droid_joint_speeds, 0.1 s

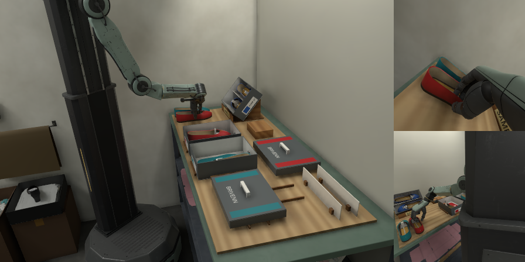R joints -68 15 64 48 -68 -82, 119 530 53, -15 11 -98, -72 67 18, 15, tips 20 39 149, 31 73 150, 9 73 150, -13 48 80. Torso joints 824. Base. Camera 1367 -787 767, -62 66 -41, 75 66 -7

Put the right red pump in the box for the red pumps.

[0.00, 0.02, -0.05, 0.01, 0.02, -0.02, 0.87, 0.000, 0.000, 0.000, 0.000, 0.000, 0.000, 0.000, 0.000, 0.000, 0.000, 0.000, 0.000, 0.000, 0.000, 0.000, 0.00]
